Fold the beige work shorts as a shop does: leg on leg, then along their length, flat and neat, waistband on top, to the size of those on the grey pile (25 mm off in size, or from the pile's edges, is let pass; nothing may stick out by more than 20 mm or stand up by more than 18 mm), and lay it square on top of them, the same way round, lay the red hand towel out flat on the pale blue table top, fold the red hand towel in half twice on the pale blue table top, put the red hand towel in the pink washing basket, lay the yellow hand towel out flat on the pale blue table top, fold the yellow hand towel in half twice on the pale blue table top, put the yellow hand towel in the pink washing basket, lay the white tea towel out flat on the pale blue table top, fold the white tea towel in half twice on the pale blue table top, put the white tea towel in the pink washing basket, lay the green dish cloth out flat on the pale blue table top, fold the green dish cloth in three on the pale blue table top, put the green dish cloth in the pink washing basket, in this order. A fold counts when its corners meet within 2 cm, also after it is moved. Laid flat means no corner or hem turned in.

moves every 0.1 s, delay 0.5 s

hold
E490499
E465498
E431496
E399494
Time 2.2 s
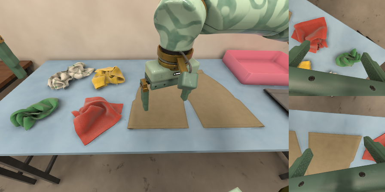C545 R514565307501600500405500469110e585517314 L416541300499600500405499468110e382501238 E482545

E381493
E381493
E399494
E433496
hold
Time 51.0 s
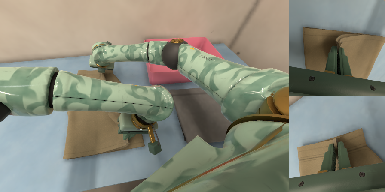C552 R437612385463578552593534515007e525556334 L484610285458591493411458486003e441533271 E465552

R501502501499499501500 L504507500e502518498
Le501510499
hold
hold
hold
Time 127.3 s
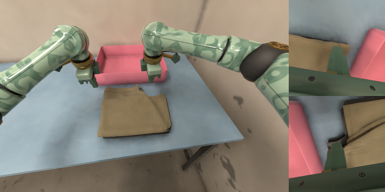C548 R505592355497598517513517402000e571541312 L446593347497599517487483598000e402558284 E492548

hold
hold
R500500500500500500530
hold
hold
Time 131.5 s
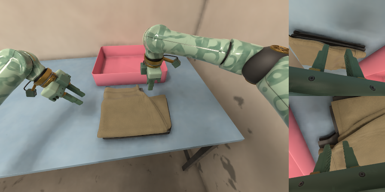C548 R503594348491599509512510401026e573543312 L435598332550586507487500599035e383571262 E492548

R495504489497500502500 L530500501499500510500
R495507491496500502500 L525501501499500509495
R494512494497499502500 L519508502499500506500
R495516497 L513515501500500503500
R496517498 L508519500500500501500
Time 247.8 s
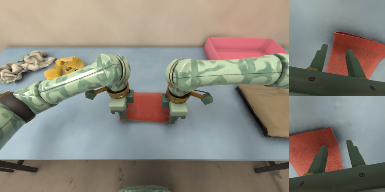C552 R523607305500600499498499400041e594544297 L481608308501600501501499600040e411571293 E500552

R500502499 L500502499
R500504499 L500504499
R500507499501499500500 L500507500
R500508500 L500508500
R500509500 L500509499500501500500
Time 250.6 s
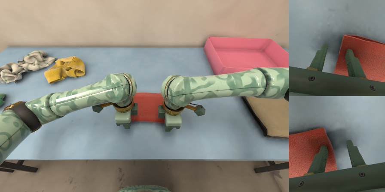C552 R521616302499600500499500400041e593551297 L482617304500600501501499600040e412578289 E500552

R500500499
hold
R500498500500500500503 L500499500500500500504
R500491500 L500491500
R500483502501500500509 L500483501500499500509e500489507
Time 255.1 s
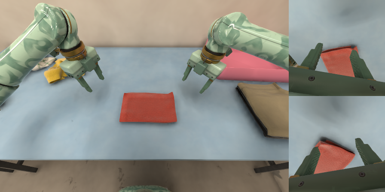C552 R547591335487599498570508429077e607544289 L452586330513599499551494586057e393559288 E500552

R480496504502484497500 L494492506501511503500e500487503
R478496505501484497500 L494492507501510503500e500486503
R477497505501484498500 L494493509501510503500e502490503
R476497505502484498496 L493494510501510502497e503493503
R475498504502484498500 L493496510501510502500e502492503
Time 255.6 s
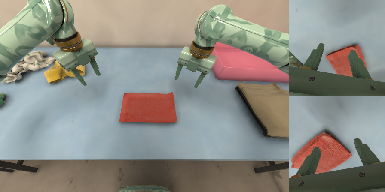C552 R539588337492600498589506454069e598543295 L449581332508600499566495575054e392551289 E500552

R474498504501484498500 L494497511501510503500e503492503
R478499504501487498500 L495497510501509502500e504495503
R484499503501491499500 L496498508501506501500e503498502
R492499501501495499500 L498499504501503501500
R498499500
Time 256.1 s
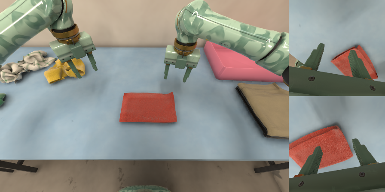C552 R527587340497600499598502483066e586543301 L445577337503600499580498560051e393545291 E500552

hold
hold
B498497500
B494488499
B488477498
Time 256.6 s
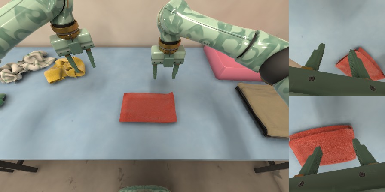C552 R518587342501600500600499501066e578543303 L443577341500600500586500551051e394543292 E500552

B483467496
B480462496
B480461496
B482466497
B487475497
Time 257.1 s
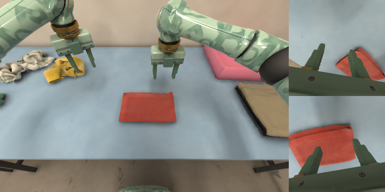C552 R519587342501600500600499500066e581543302 L443577341500600500586500551051e397543291 E500552

B493487498
hold
hold
hold
hold
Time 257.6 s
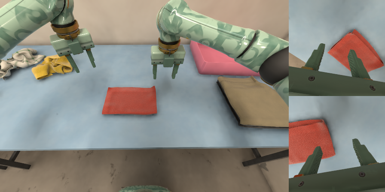C552 R518587342500600500600500500066e579543303 L443576341500600501586500551051e395544292 E500552

hold
hold
R495503503500500500497
R490507507
R485512511
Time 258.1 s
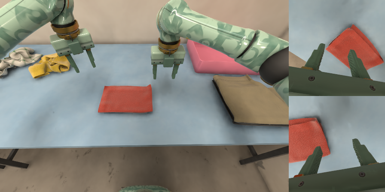C552 R518587342500600500600500500066e578543303 L443577341500600500586500551051e394543292 E500552

R482516513500500500496
R483518513
R484519511500500500497
R487521509
R489522507
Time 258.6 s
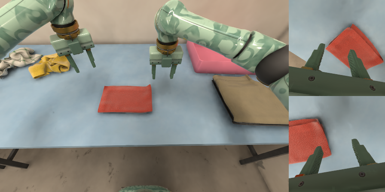C552 R515589344500600500600500500063e573545304 L443576341500600500586500551051e394543292 E500552

R493523504501499501500
R495523502
R497524501
R497525501
R498522500
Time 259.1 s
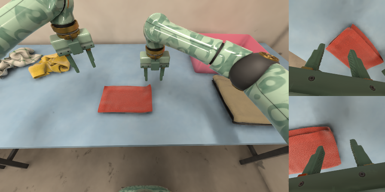C552 R507599350501600499600499500056e562551305 L443576341500600500586500551051e394543292 E500552

R499516499
R500508499
hold
hold
R498499500500500500492
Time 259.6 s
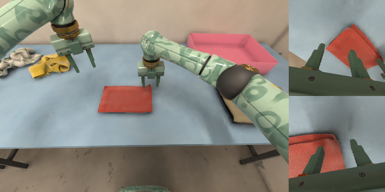C552 R505611352500600500600500501056e559557303 L443576341500600500586500551051e394543292 E500552

R496499500500500500486
R494499500
R494499500500500500493
R494499499
R495499499500501500492
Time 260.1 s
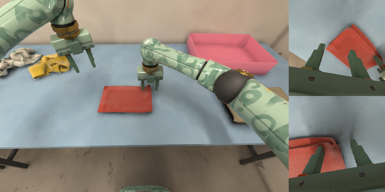C552 R504616352500600500600500501051e558560303 L443576341500600500586500551051e394543292 E500552

R496499500
R497499500501500500494
R497500499
R497500499500500500492
hold
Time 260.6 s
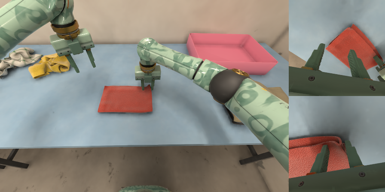C552 R502616352500600500600500501026e555559303 L443577341500600500586500551051e394543292 E500552

R498499500
hold
R500499499500500500495
hold
hold
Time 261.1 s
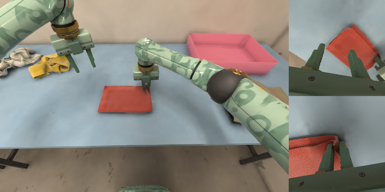C552 R500616352500600500600500500013e553559303 L443576341500600500586500551051e394543292 E500552

R500501500
hold
hold
hold
hold
hold
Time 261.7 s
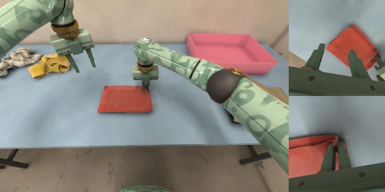C552 R500615352500600500600500500008e553559303 L443577341500600500586500551051e394543292 E500552

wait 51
R501493498500502500500
R503485497501505500500
R506478495501508500500
R508474493500510500500
R509476492500512500500
R509481491500513500500
R510485491500515500500
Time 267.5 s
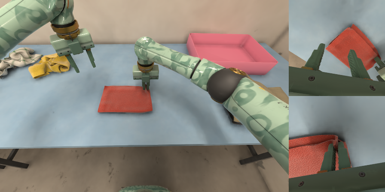C552 R500613351500600500600500497007e554558303 L443577341500600500586500551051e394543292 E500552

R511488490500517500500
R512489490500518500500
R512490489500517500500
R513490489500517500500
R513491488500518500500
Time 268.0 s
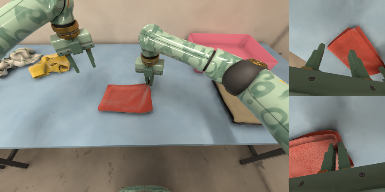C552 R505602347500600501597500475007e563552304 L443577341500600500586500551051e394543292 E500552

R513492488500518500500
R513492488500517500500
R513494488499517500500
R512495488500517500500
R510496487500517500500
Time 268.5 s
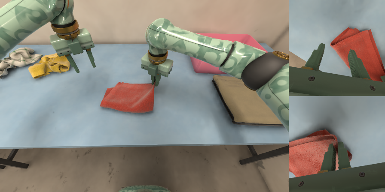C552 R511597341500600501583501445007e573547304 L443577341500600500586500551051e394543292 E500552

R509497487500517500500
R508498487500518500500
R508499487500518500500
R508499487500517500500
R507500487500517500500
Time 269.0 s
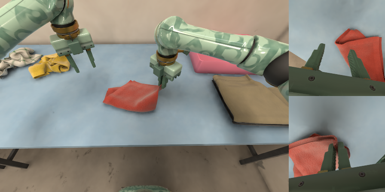C552 R517594336500600501564501424007e581543302 L443577341500600500586500551051e394543292 E500552

R507499487500517500500
R506499486500517500500
R506499486500517500500
R506499486500518500500
R505499486500518500500
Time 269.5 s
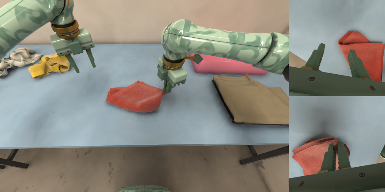C552 R522594328500600501534501406007e588539300 L443576341500600500586500551051e394543292 E500552

R504500486500517500500
R504499486500517500500
R502499485500517500500
R501500485500517500500
R500500486500518500500
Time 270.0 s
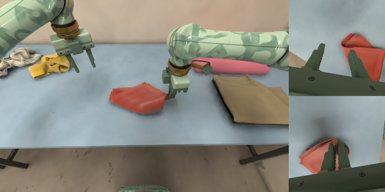C552 R525594321500600501502501400007e593535298 L443576341500600500586500551051e394543292 E500552

R499501485500518500500
R498501485500517500500
R497503484500517500495
R496503484500517500500
R496504484500517500500
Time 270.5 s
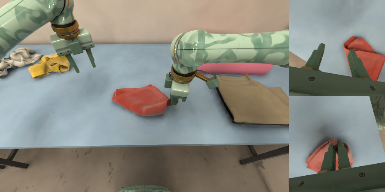C552 R526594314500600501470501405007e596531296 L443576341500600500586500551051e394543292 E500552

R495504484500517501500
R494505485500518501500
R494505486500518500500
R494505488500518500500
R494505489500518500500
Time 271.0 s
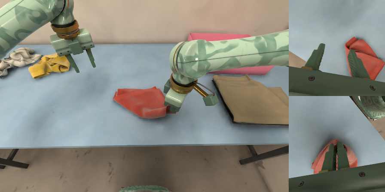C552 R524596306500600501441501419005e594528297 L443576341500600500586500551051e394543292 E500552

R493505489500518500500
R493506490500517500500
R492506490501517501500
R491506491501518501500
R490506492500518500500
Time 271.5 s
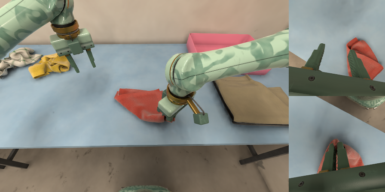C552 R521598299500600500420500439005e592527298 L443577341500600500586500551051e394543292 E500552

R490507492500518500500
R489508493500517501500
R489508494500517501500
R491506495501514500500
R493504496501510500500
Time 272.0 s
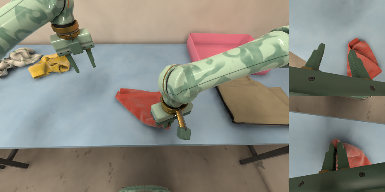C552 R517602294500600500405500468005e586525300 L443576341500600500586500551051e394543292 E500552

R496502498500506500500
hold
hold
R500499499
hold
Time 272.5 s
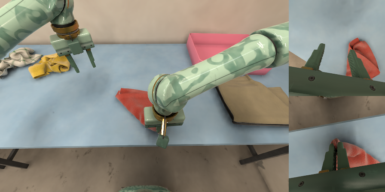C552 R512606291500600500400500497004e577525302 L443577341500600500586500551051e394543292 E500552

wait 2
L508500500500502500500
L518501500500503500500
L529503500500505500500
L536505500500507500500
L539506500500508500500
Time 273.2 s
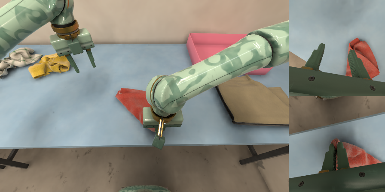C552 R511606291500600500400500499004e577525303 L443576341500600500586500551051e394543292 E500552

L539506500500508500500
L539507500500508500500
L538508500500507500500
L538509500500507500500e532510509
L537509499500508499500e532512507
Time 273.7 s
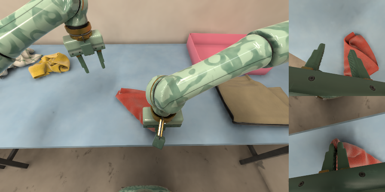C552 R511606291500600500400500499004e577525303 L454578342500600500590500544051e401544296 E500552

L537510499500508499500
L536510500501507500500
L537511500501507500500
L537511499500507501497
L538511497500507501500
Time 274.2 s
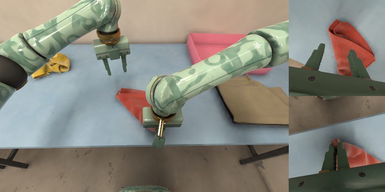C552 R511606291501600500400501499004e577525303 L477583342499600499595501530051e421548303 E500552

L539512495500506502500
L539513492500505502500
L540514491500505503500
L538515490501505503500
L534516490501506502500
